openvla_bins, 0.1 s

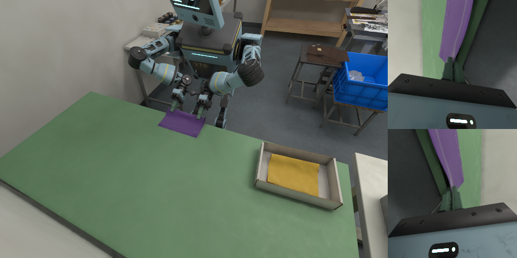R -130 -112 1108, -36 91 -21, -22 -30 -93, 3. L 28 -66 1056, -33 92 -20, 24 29 93, 3. Base. Camera 751, -5 -68 -73

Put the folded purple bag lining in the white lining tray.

126 123 117 143 132 123 0 126 123 118 143 133 122 0 128 128 128
